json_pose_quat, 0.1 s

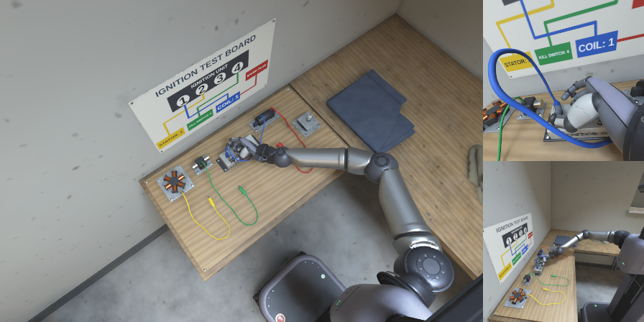R 677 -57 56, 34 81 -47, 92 -38 1, 9, tips 17 23 91, 15 53 92, 6 38 53, -8 36 48. Base. Camera 336 176 1015, 28 -24 -93, -65 -76 1
{"arm": {"position": [0.677, -0.057, 0.056], "rotation": [0.282, -0.711, -0.479, -0.431], "gripper": 0.009, "thumb": [0.017, 0.023, 0.091], "index": [0.015, 0.053, 0.092], "middle": [0.006, 0.038, 0.053], "ring": [-0.008, 0.036, 0.048]}, "base": [0.000, 0.000, 0.000]}

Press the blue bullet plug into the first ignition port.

{"arm": {"position": [0.669, -0.077, 0.102], "rotation": [0.272, -0.705, -0.500, -0.423], "gripper": 0.014, "thumb": [0.015, 0.021, 0.090], "index": [0.014, 0.058, 0.092], "middle": [0.006, 0.037, 0.057], "ring": [-0.008, 0.034, 0.053]}}
